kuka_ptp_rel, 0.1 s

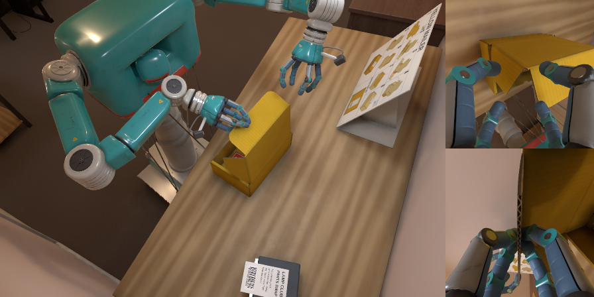R joints 77 42 -65 122 21 -75 -50, 534 -36 255, 86 35 -37, -51 65 -57, 1, tips 0 -7 122, 8 0 123, 0 8 123, -7 0 123. L joints 79 43 -39 70 -82 92 0, 574 149 268, 4 -54 -84, 72 -57 40, 61, tips 0 38 123, 37 0 123, 0 -37 123, -37 0 123. Torso joints 389. Base. Camera 890 -416 939, -43 34 -83, 75 66 -12

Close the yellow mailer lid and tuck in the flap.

R: PTP_REL {A1 -2.89, A2 -0.96, A3 -2.82, A4 -0.09, A5 -11.37, A6 0.28, A7 1.42}
R: GRIP(0.0)
L: PTP_REL {A1 0.03, A2 -1.20, A3 -0.58, A4 -0.95, A5 0.07, A6 0.02, A7 0.20}
L: GRIP(52.5)
L: SET_thumb({thumb_x 0.0, thumb_y -5.1, thumb_z -2.0})
L: SET_index({index_x -7.4, index_y 0.0, index_z -2.0})
L: SET_middle({middle_x 0.0, middle_y 8.1, middle_z -1.9})
L: SET_ring({ring_x 7.4, ring_y 0.0, ring_z -2.0})
